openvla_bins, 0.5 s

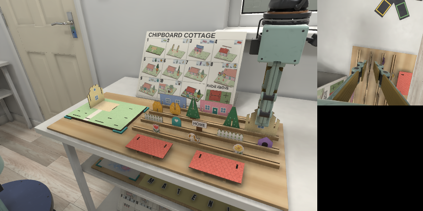R 295 26 546, 6 88 48, -45 45 -77, 28. Base. Camera 382, -6 -88 -47

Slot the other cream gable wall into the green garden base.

128 128 128 128 128 128 0 128 128 128
